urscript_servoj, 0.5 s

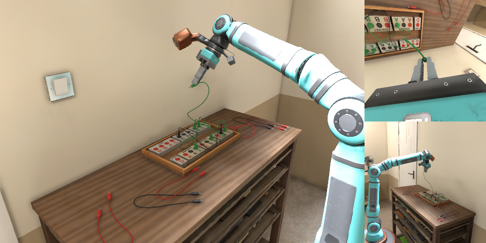R joints 1 -1 78 31 93 -29, 653 105 342, 15 52 -84, -56 74 36, 10. Base. Camera -187 695 632, 77 -48 -41, -54 -84 -1
servoj([0.0195, -0.0200, 1.3634, 0.5477, 1.6270, -0.5042])
rq_move(231)
set_base([0.000, 0.000, 0.0000])

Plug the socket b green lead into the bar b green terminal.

servoj([0.1500, 0.1275, 1.1765, 0.5607, 1.7363, 0.2340])
rq_move(255)
set_base([0.000, 0.000, 0.0003])
